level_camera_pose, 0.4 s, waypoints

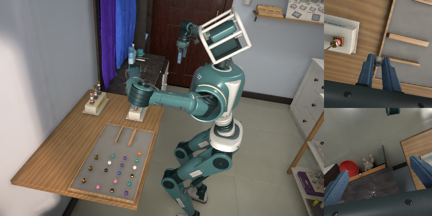R 187 583 1435, 0 100 0, -34 0 -94, 110. L -84 725 1056, 1 100 -1, -16 -1 -99, 15. Base. Camera 883, 6 57 82, 100 -10 0
R547646609500600500466500406110 L479681514501600499484499401015 B500500500

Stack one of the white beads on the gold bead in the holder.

L480677539501600499484499401012
